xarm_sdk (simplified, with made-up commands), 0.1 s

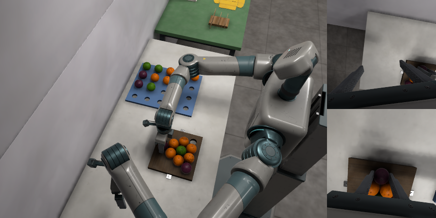R 481 167 840, 0 0 -100, 11 -99 0, 52. L 502 504 1073, 0 0 -100, 41 -91 0, 128. Camera 244 782 2079, 21 -54 -81, -92 -39 2
right.set_servo_cartesian([481.0, 167.1, 839.6, -179.9, 0.2, 6.6])
right.set_gripper_position(345)
left.set_servo_cartesian([501.7, 504.5, 1072.8, -180.0, 0.1, 24.4])
left.set_gripper_position(850)

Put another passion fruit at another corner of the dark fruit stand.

right.set_servo_cartesian([480.7, 167.4, 839.6, -179.9, 0.2, 6.6])
right.set_gripper_position(445)
left.set_servo_cartesian([501.8, 504.5, 1072.8, -180.0, 0.1, 24.4])
